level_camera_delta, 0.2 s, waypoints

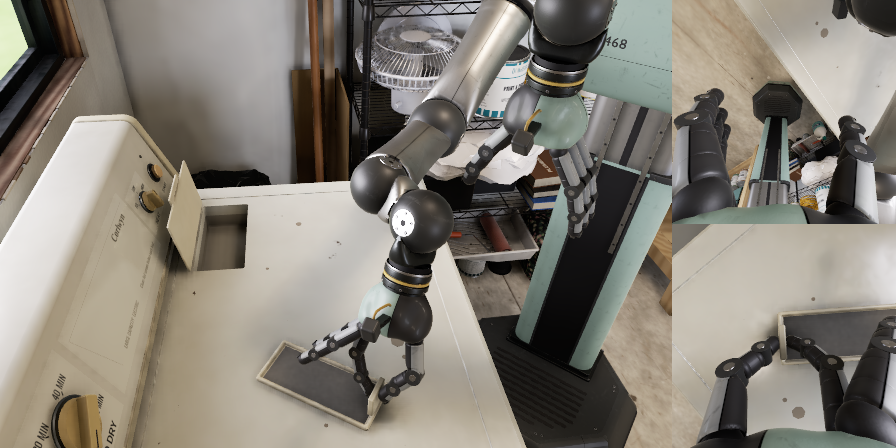R 53 618 421, -21 91 -37, -89 -2 46, 4, tips 0 -13 145, 23 101 130, 0 9 147, -23 101 130. L 239 404 559, 0 100 0, -79 0 61, 126, tips 0 76 145, 23 -74 147, 0 -74 147, -23 -74 147. Camera 660, 0 63 78, 100 0 0

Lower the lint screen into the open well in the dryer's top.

R500480500500500500496t500523488i500490508m500467478r500490508 L500500500500500500500
